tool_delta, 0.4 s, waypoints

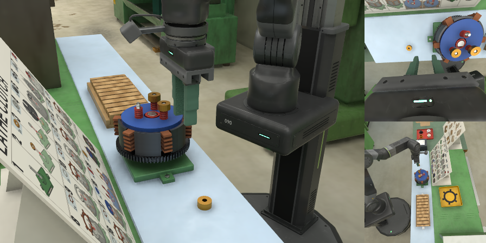R 5 280 618, 0 100 1, -40 -1 92, 34. Base. Camera 429, 0 43 90, 100 0 0

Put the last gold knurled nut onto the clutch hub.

R495440567501500409500
